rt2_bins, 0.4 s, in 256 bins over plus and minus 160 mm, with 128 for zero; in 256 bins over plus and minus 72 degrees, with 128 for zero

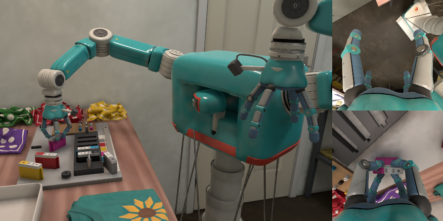R 482 -414 64, -1 0 -100, 96 -28 -1, 25, tips 0 -19 122, 18 0 122, 0 19 122, -19 0 122. L 317 333 301, 1 1 -100, 0 -100 -1, 126, tips 0 73 123, 73 0 123, 0 -73 123, -73 0 123. Base. Camera 817 598 488, -62 -73 -30, -77 64 3

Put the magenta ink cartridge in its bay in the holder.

0 127 130 140 128 128 127 234 128 128 128 128 128 128 128 128 128 128 128 128 128 128 128 128 128 128 0 128 128 128 128 128 128 128 128 128 128 128 128 128 128 128
